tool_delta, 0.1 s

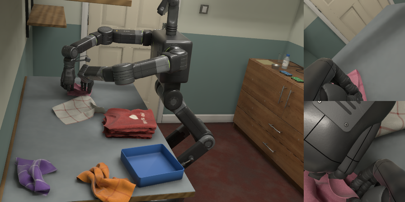R -382 750 1774, -6 85 52, 9 52 -85, 0, tips 16 42 123, 21 57 126, 4 55 125, -12 50 122, -27 52 109. L -271 751 1763, -3 97 24, 6 24 -97, 0, tips 15 -40 126, 18 -48 125, 5 -49 127, -12 -47 122, -28 -49 109. Base. Camera 784, 5 40 92, 99 -13 0

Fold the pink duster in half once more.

R500503499500500500500t502516493i499488496m500495497r500500500l500500500 L502507500500500500500t502472489i502513495m500509495r500500500l500500500 B500500500
